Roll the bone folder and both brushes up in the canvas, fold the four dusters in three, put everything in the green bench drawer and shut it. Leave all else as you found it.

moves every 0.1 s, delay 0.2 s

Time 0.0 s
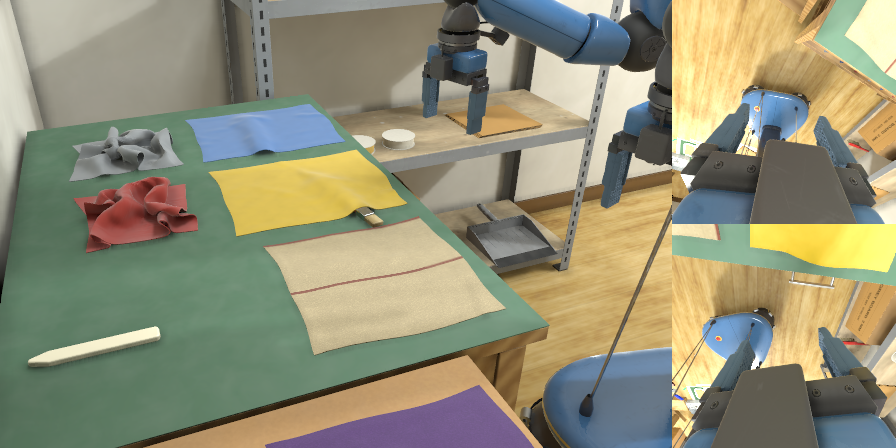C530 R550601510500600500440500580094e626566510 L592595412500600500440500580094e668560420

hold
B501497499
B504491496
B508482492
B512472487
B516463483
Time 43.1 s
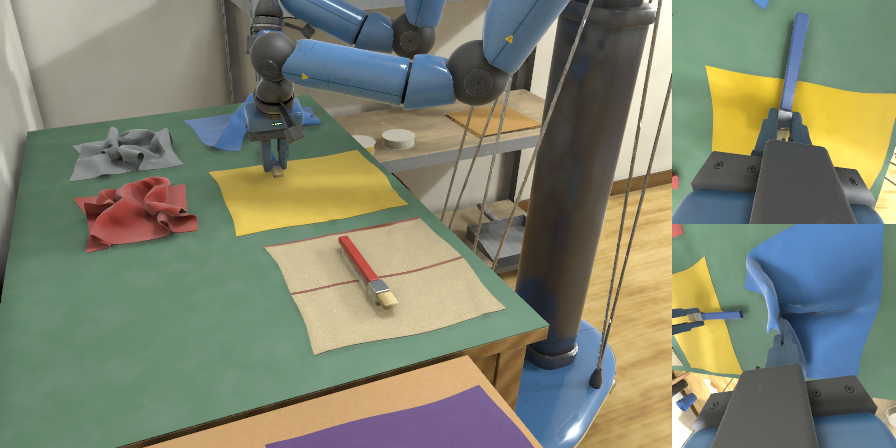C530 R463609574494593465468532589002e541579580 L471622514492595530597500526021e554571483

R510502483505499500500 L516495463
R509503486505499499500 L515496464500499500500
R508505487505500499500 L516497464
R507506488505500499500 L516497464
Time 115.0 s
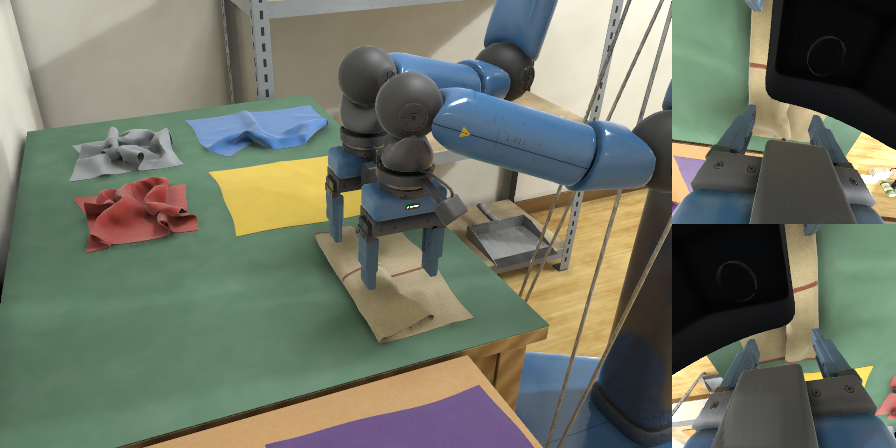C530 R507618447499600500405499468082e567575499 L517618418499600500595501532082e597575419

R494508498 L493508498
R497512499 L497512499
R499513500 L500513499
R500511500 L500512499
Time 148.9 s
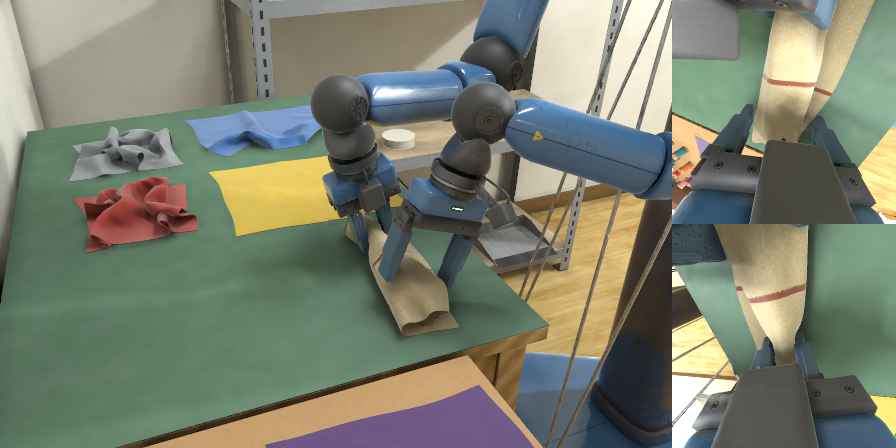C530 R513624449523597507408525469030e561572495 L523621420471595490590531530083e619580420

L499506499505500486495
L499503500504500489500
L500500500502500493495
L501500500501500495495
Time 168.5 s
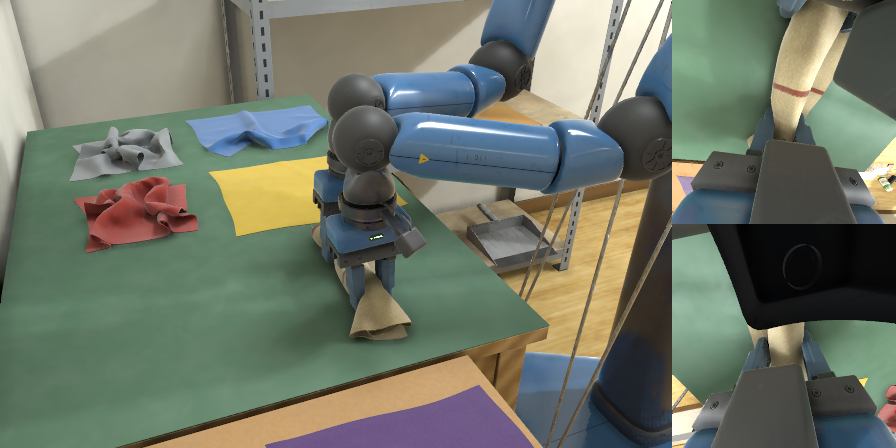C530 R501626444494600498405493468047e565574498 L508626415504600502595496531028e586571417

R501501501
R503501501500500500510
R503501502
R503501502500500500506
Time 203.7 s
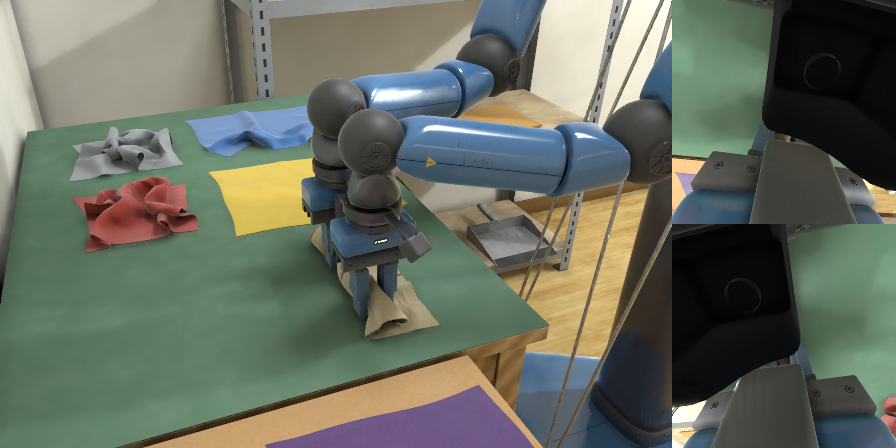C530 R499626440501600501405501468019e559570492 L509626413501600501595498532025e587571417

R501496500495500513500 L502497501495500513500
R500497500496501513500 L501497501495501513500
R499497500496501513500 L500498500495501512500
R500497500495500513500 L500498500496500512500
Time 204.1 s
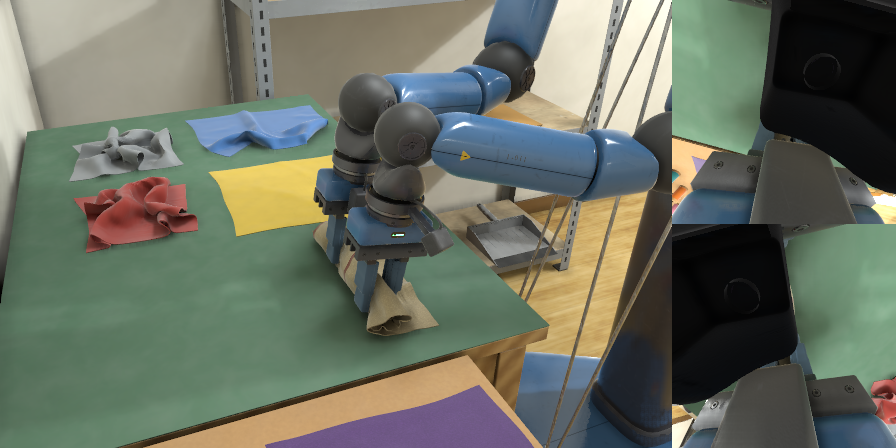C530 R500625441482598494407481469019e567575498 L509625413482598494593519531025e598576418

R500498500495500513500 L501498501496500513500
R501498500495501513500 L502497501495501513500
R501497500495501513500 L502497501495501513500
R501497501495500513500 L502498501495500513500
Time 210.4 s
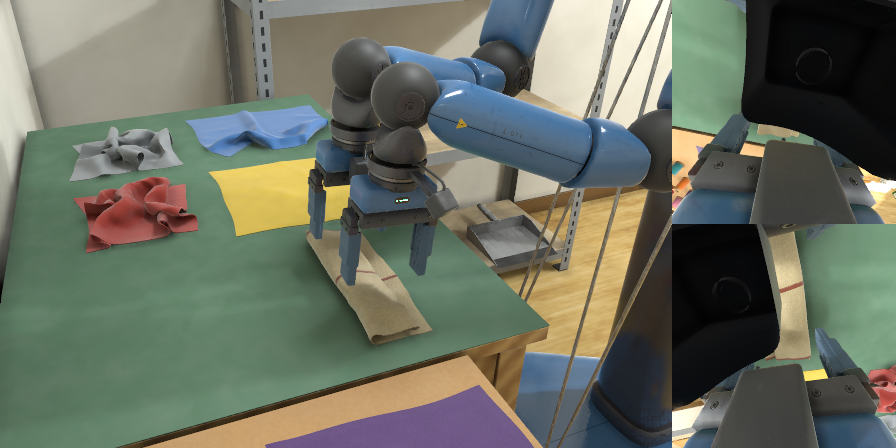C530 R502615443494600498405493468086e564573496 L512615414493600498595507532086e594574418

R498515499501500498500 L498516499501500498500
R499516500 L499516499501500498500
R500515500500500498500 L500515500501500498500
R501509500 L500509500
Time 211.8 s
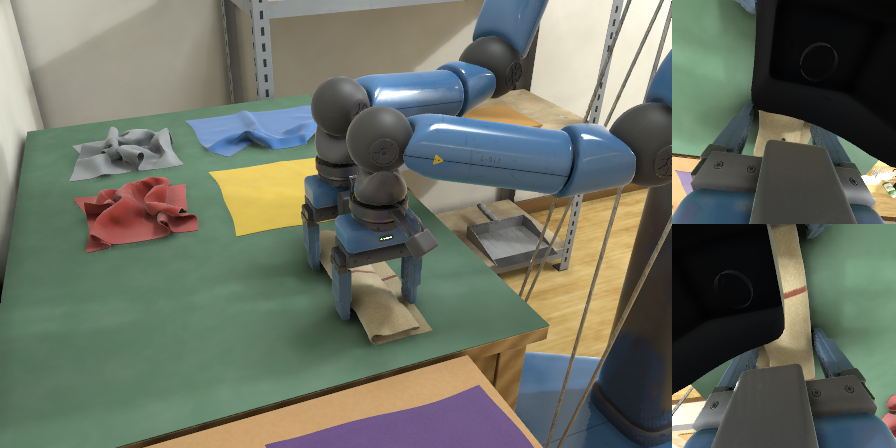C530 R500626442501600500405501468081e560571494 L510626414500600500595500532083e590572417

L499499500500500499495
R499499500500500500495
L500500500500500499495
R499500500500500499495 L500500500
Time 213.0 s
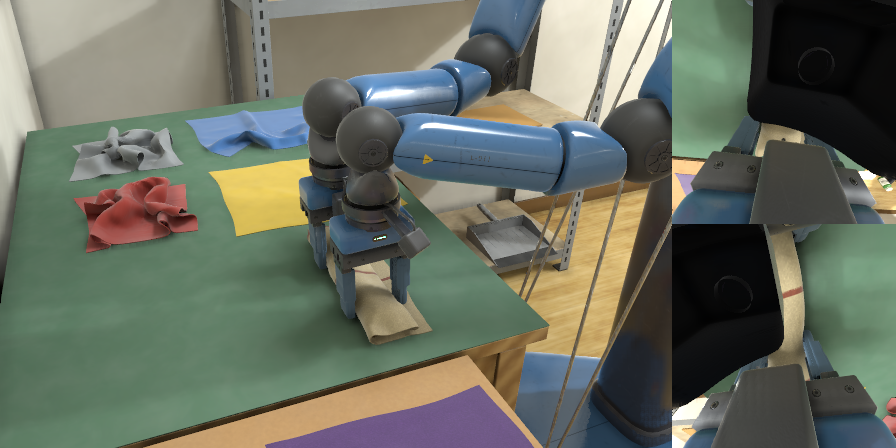C530 R499626442504600501405504468051e558570493 L509626414504600501595496532061e587571417

L500499500500500500495
R500500500500500500495 L500500500
L500500500500500500495
R500499500500501500495
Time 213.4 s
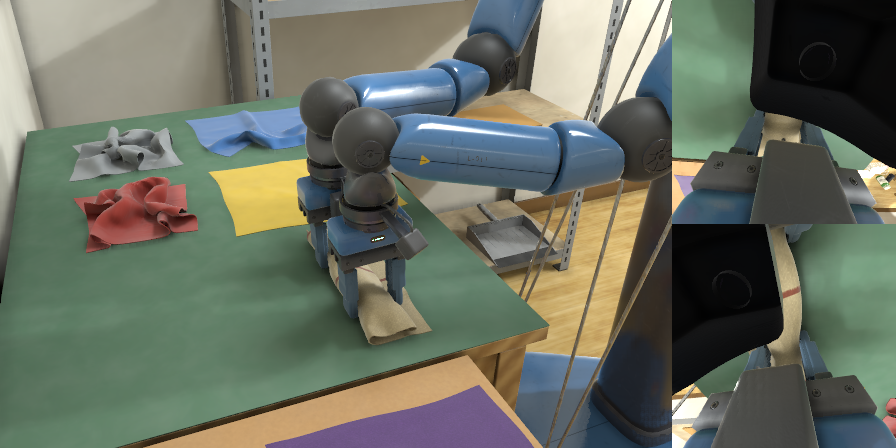C530 R499626442504600501405505468042e557570492 L509626414505600502595495532052e586571417

R500500500500501500495 L501500500500500500495
hold
R501500500500500500495 L500500500500500500495
hold
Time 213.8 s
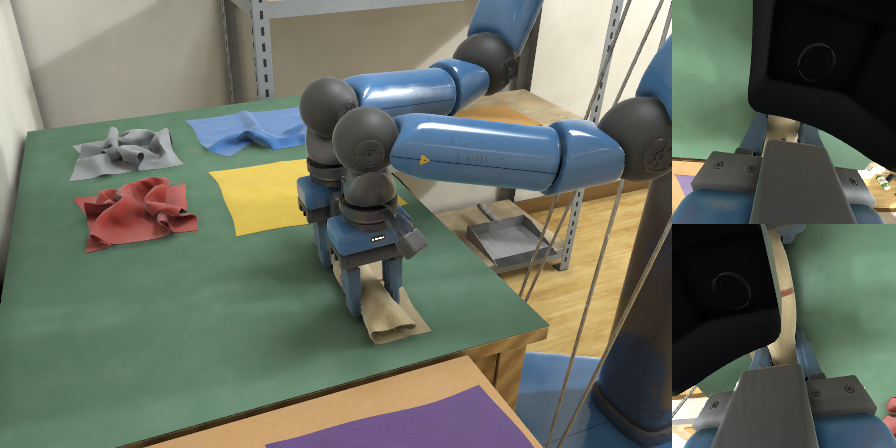C530 R499626442505600501405505469033e557570492 L509626414505600502595495532042e586571417

R500499500500500500495 L500500500500500500495
hold
R500500500500500500495 L500500500500500500495
hold
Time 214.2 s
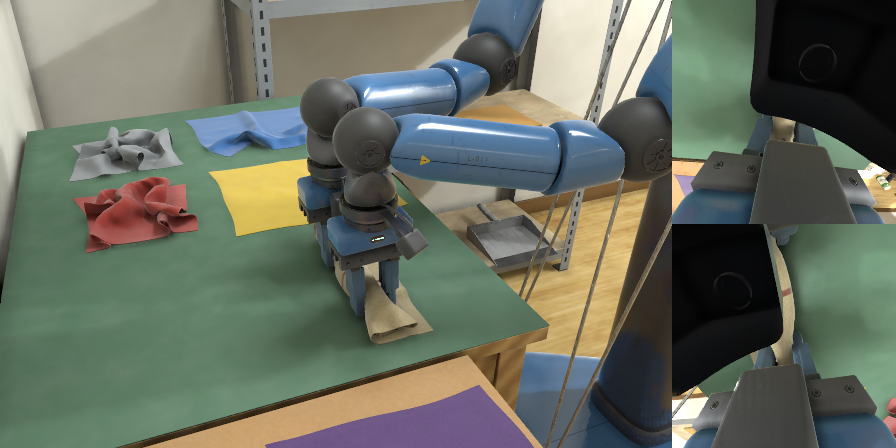C530 R499626442505600501405505469026e557570492 L509626414505600502595495532033e586571417

R500500500500500500495 L501500500500500500495
hold
L501500500500500500495
hold
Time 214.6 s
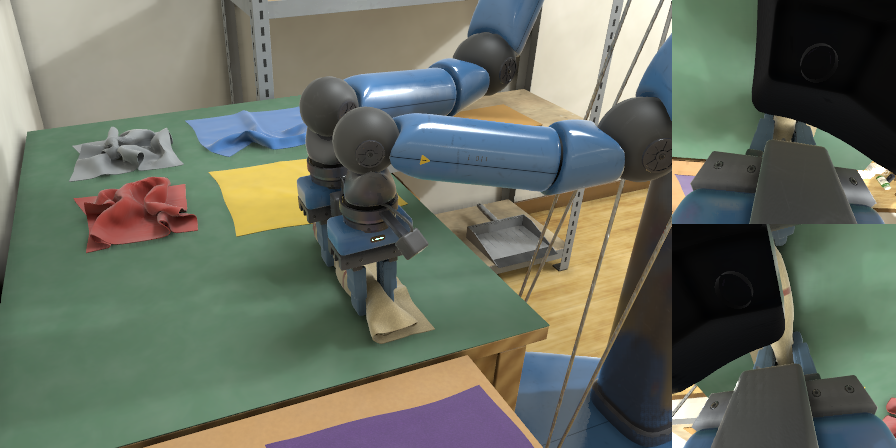C530 R499626442505600501405505468025e557570492 L509626413505600502595495532028e586571417

L500500500500500499504
hold
R500501500501500500504 L500501501500500500500
hold
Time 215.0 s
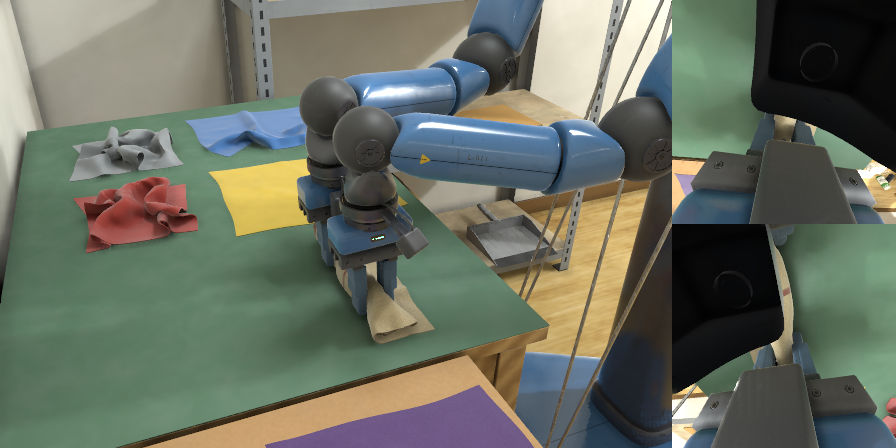C530 R499626442505600501405505468025e557570492 L509626413505600501595495532028e586571417

R500501500500500500500
hold
hold
hold
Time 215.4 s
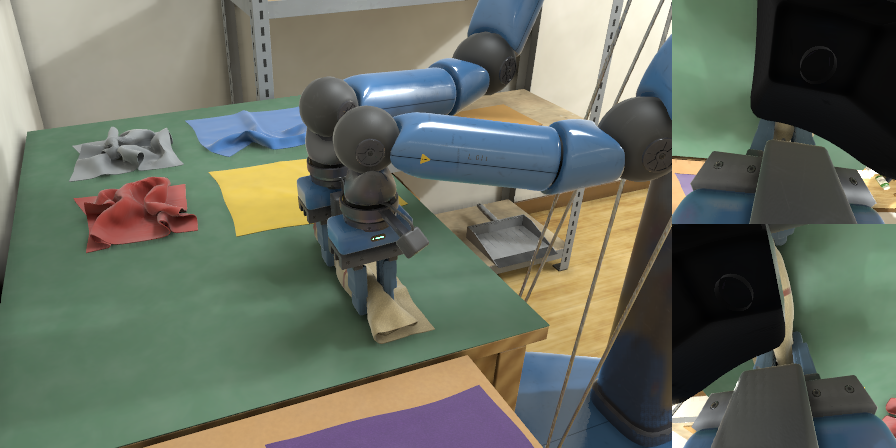C530 R499626442505600502405505468025e557569492 L509626413505600501594495532027e586571417

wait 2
R500500499498501506500 L500500500498501505500
R499499499496501511500 L500499500497501511500
R500498500495500514500 L501499501496501514500
R500498500495500514500 L501498501496501514504
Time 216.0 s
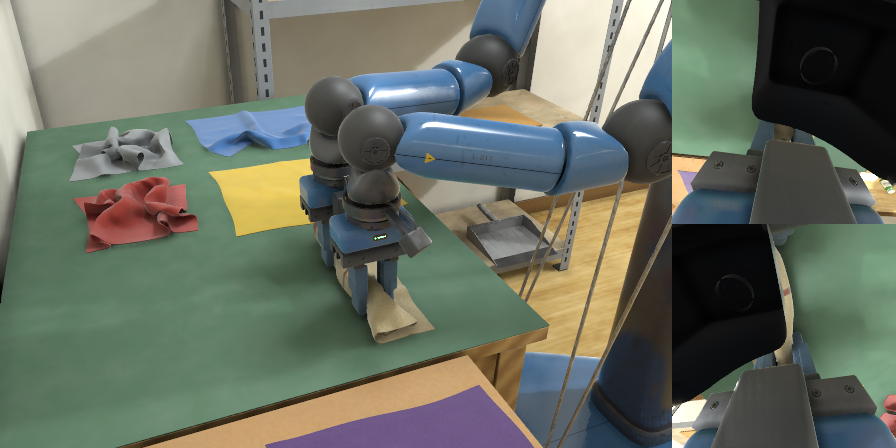C530 R499626442499600500405499468025e559570493 L509626413500600499595501532027e588571417

R499498499495501514500 L500498501496501513500
R499498499495501514500 L499498500496500513500
R499497499495500514500 L500498501495500514500
R500497500495500514500 L501497501495501514500
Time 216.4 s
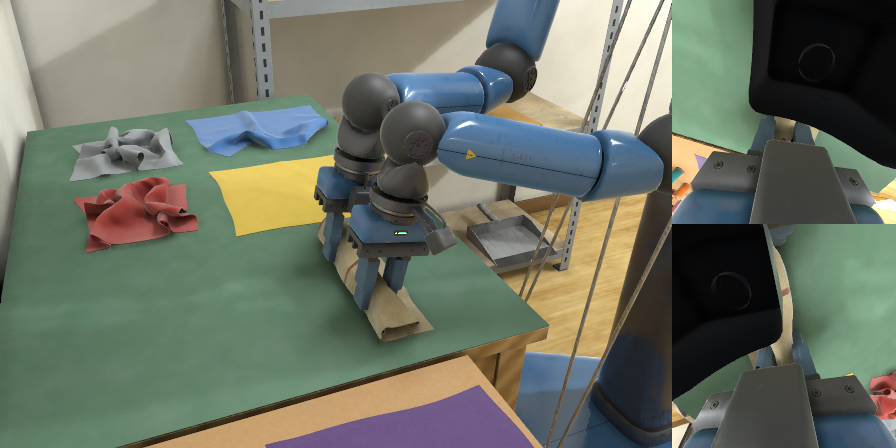C530 R499625442482598494407481469025e568575499 L509625413482598494593519531026e599576419

R501497500495501514500 L501497501496501513500
R501497500495501514500 L501497501495501513500
R500497500495500513500 L501497501495501514500
R500497500495500513500 L501498501495500514500
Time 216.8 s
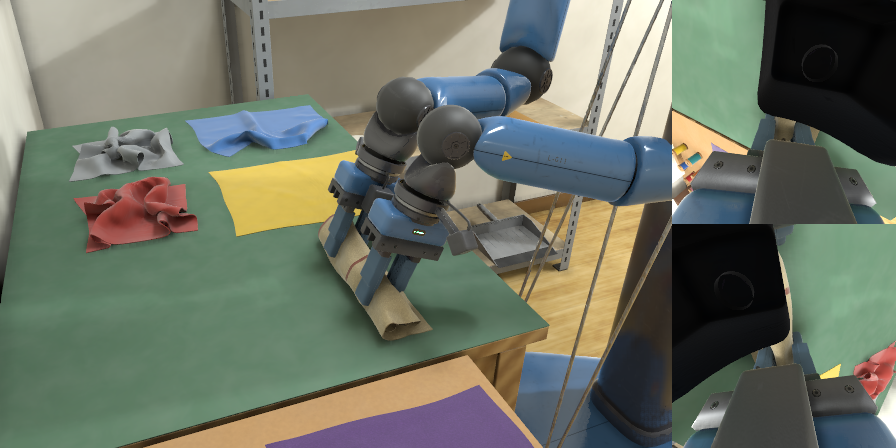C530 R499624442459590487414457472025e577579506 L509624413460591487586542529026e611579419

R500497500495500514500 L501498501495500513500
R501497500495500514500 L502497501495501513500
R501497500495501514500 L502497501495501514500
R501497501495501514500 L502497501495501514500
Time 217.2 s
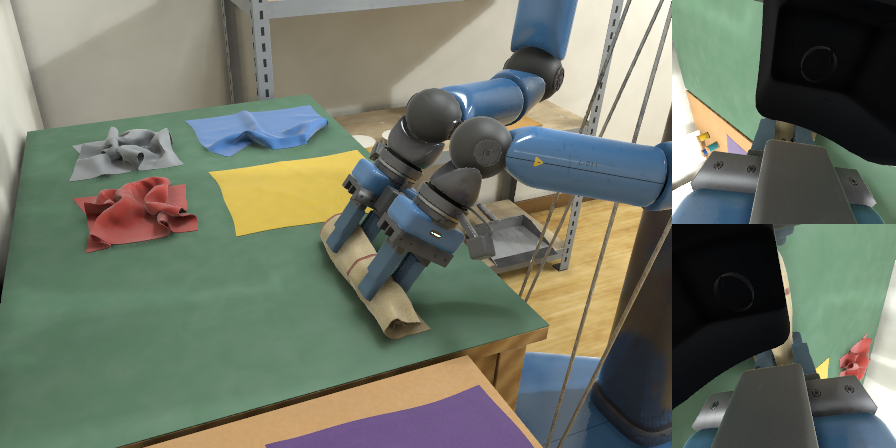C530 R499623442444581482423441474025e584580513 L509623414445581481577558526026e622581420

R501497501495500513500 L502497501495500514500
R501497500495500513500 L501497501496500514500
R501498500495500514500 L502498501495501513500
R501499501495501514500 L502499501495501513500
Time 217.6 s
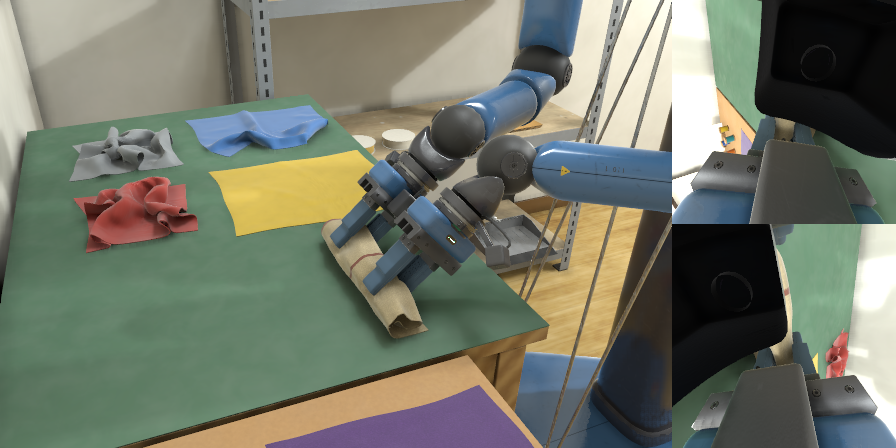C530 R500622442427564476439424480025e590581519 L510622414428564476561576521026e631581419

R501498501495501513500 L502499501495500514500
R502498501496500512500 L502499501495500513500
R501499500497500508500 L502499501
R500499500 L501500501499501502500
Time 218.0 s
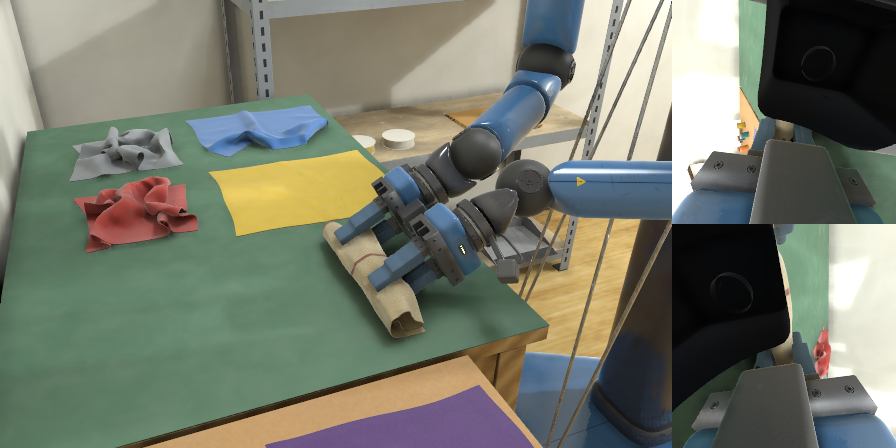C530 R500621442416547472456412485025e593581524 L511621414416547472544588515026e637580418

hold
R500500500500500500500
hold
R500499500 L500499501500500500510
L500497501500500500508
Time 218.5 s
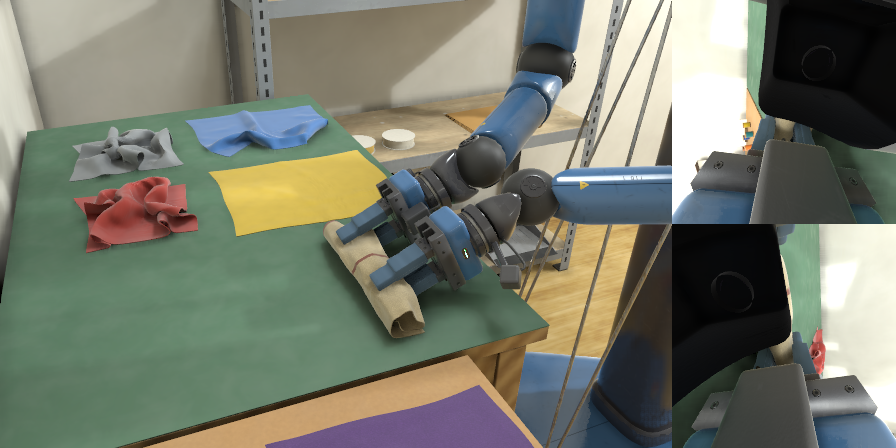C530 R501621442414542472460409487025e594581525 L511621414414543472540590514026e639580417

L499496501500500500516
L499496500
L501495500500500499527
L510492504501500496500
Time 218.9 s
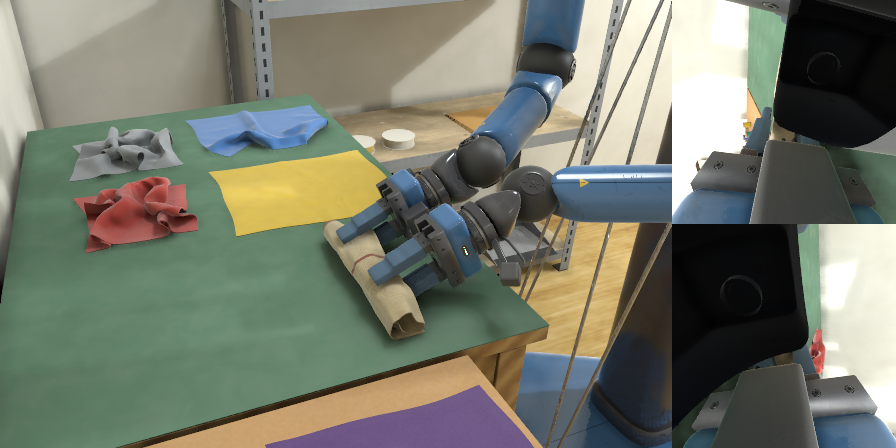C530 R501621442414542472460409487025e594581525 L511620414414543472540590514034e639580417

L519489507502500493528
L518493506503500491500
L511498504503500490504
L503500502504500488500
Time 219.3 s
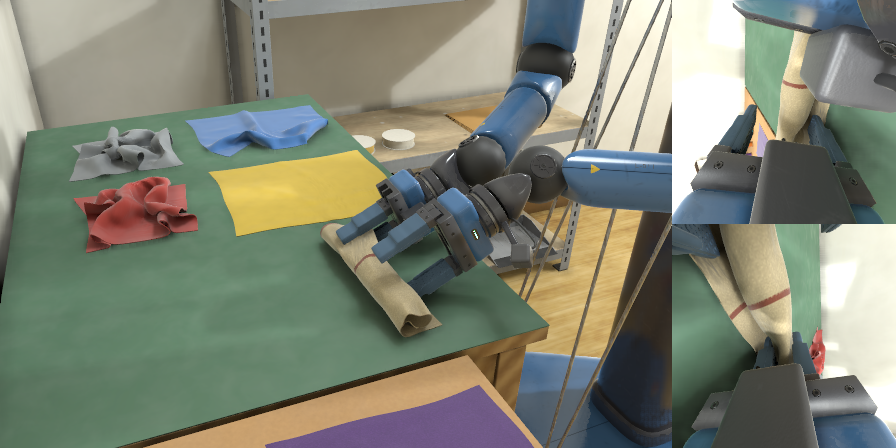C530 R501621442414542471460409487025e594581525 L516616416417549472547587516077e642580416

L499502500505500486503
L497503499505500485500
L497503499505500485500
L497503499505500485500
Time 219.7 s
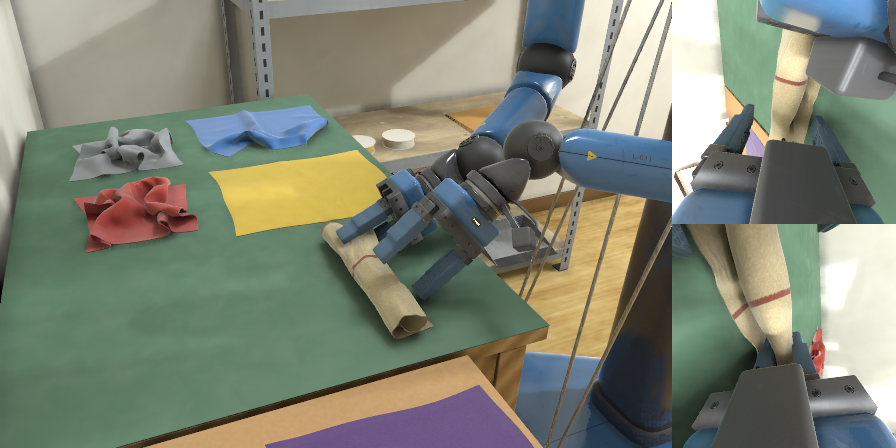C530 R501621442414542472460409487025e594581525 L517617417428565476562576521082e639580417

L497503499505500485504
L497503499505500485500
L498503499505500485500
L498504499505499485500
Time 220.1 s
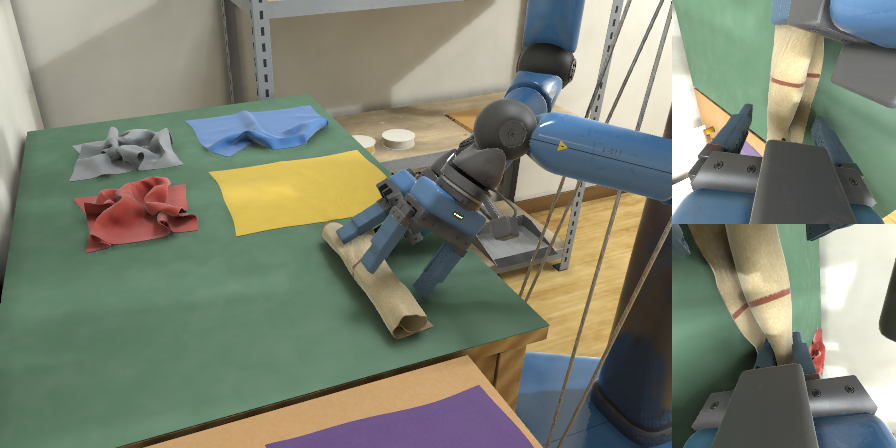C530 R501621442414542472460409487025e594581525 L516618416445581482577558525086e628581419

L498504500505499486500
L498505500506500486500
L498506499506500485500
L498506499505500485500
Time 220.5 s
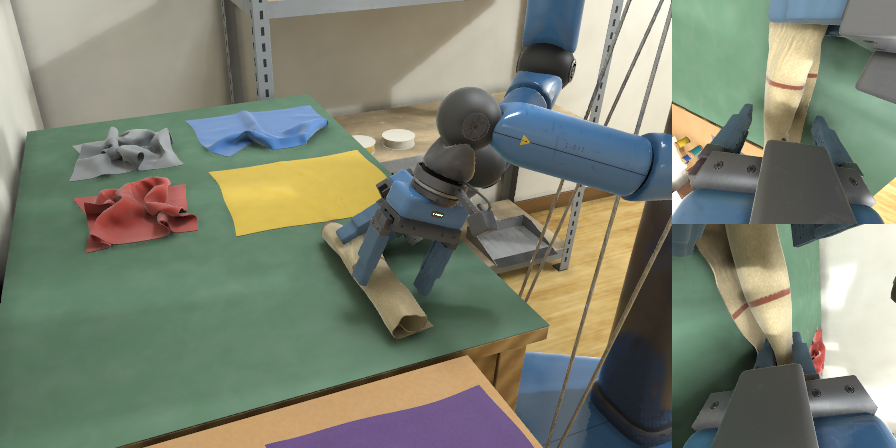C530 R501621442414542472460409487025e594581525 L515620416464593488588538530086e616580420

L499506499505500485500
L499507499505500485500
L498506500505500486495
L500503500503500490500
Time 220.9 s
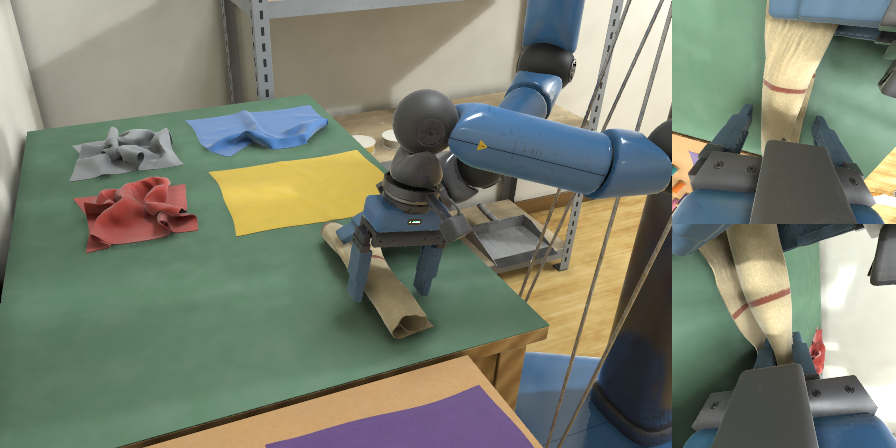C530 R501621442414542472460409487025e594581525 L514623416484599495593517531086e603577419

L502501500502500494495
L502500501502500495500
L502499501502500495495
L502500500502500495500
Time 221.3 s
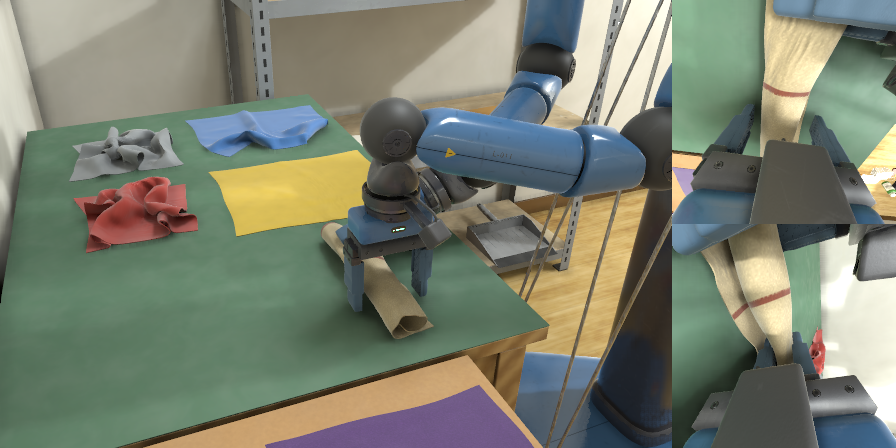C530 R500621442414542472460409487025e594581525 L514625416501600500595499532081e594574418

L501500500502500495495
L501500500501500495500
L502500501501500495495
L502500501502500496500
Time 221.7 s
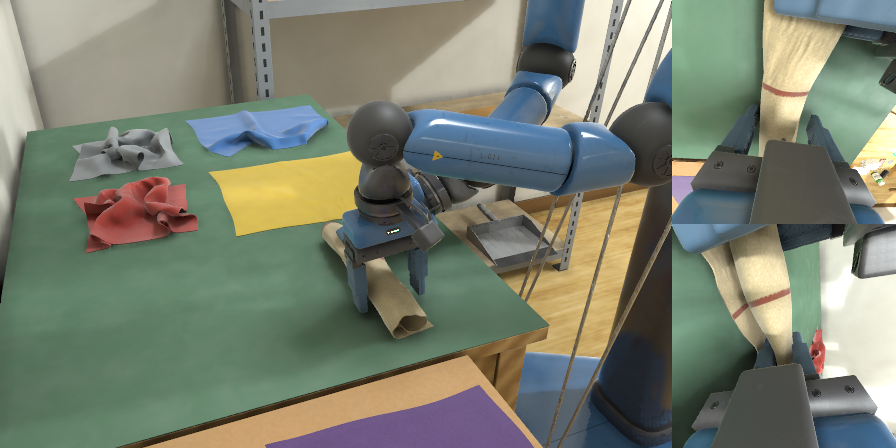C530 R501621442414542472460409487025e594581525 L515625416509600503594491532071e590572418

L502500501502500495495
L502499500502500495500
L502500500502500495495
L502500500501500495500
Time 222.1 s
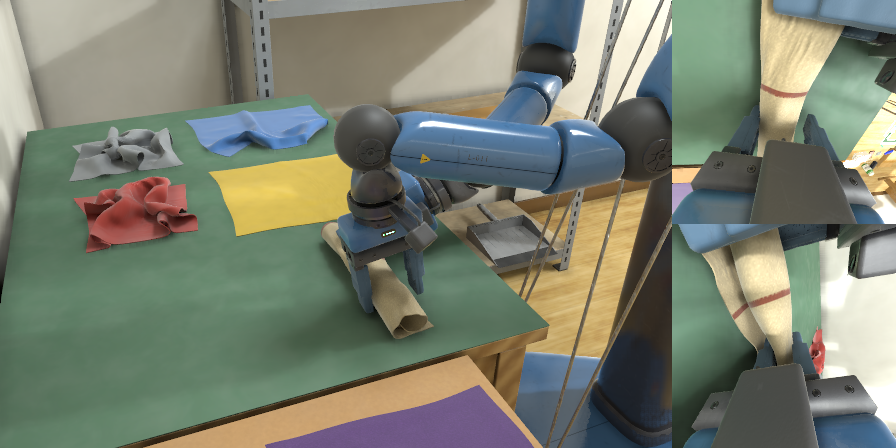C530 R501621442414542472460409487025e594581525 L515625416516599505593483531061e586571417

L501500501501500496495
L501500501501500497500
L501500500501500499495
L501499500500500500500
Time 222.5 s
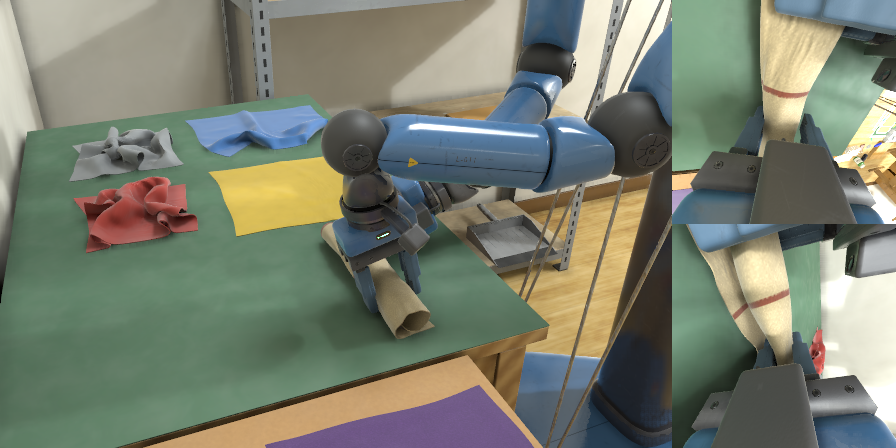C530 R501621442414542471460409486025e594581525 L516625416523597507592476531052e583569417

L501499500500500500495
L500500500
L500500500500500500495
hold
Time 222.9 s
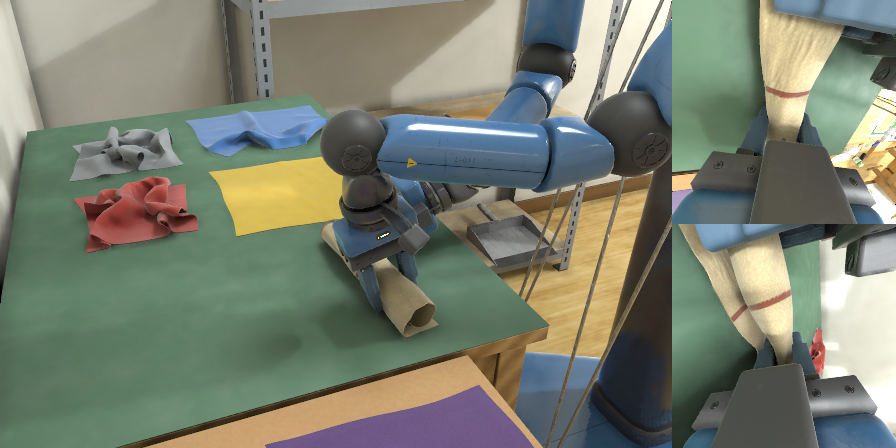C530 R501621442414542471460409486025e594581525 L516625416523597508592476531042e582569416

L500500500500500500495
hold
hold
hold
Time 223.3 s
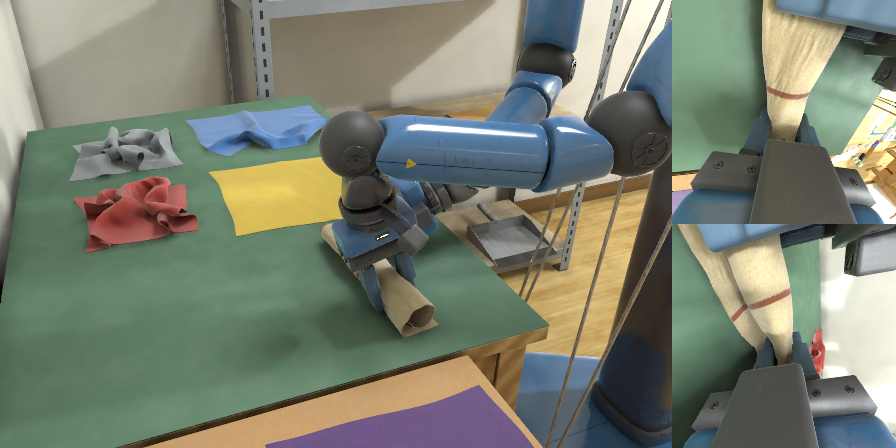C530 R501621442414542472460409486025e594581525 L516625416523597508592476531038e582568416

L501499501500501500495
hold
L501500501500501500504
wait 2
R499498499500500500510
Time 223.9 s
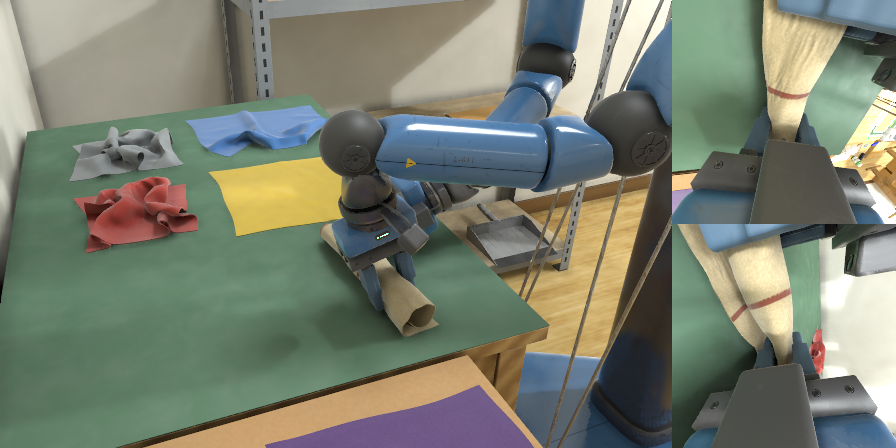C530 R501621442414542472460409487025e594581525 L516625416523597508592475531037e582568416

R499496499500500500516
R499495500499500500500
R500494501499500499532 L500500500500501501504
R509492504501500496500 L500499500500500501504
R519491508503500493523 L500499500
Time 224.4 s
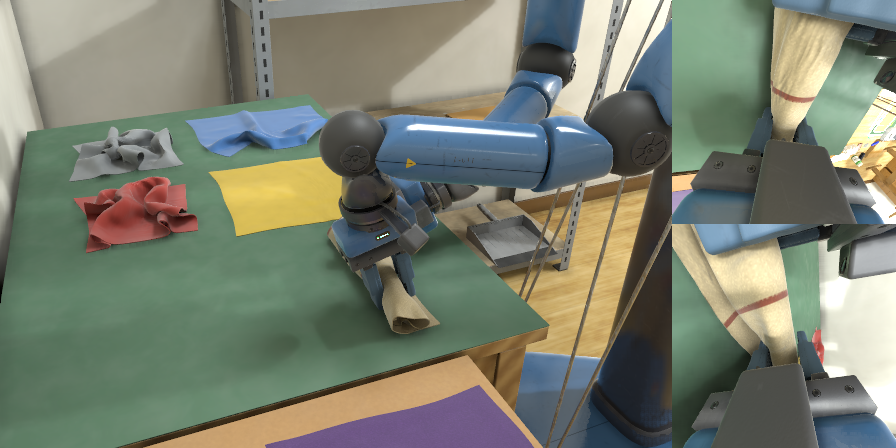C530 R500620442414542472460409486037e594581525 L516625416524597507592475531032e582568417

R517493507503500491500
R511497505503500490504 L500500500
R504500502504500488500
R500503500505500486503
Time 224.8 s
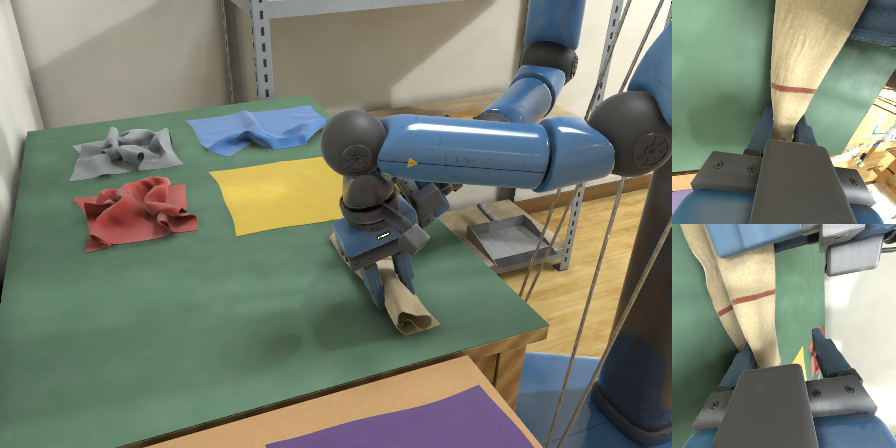C530 R506616444418550473452414484077e596580529 L516625416523597508592476531031e583569417

R497503498506500485500 L500500500500500500504
R497504499506500485500
R497503499505500485500
R497503499505500485504 L500501500500500499504
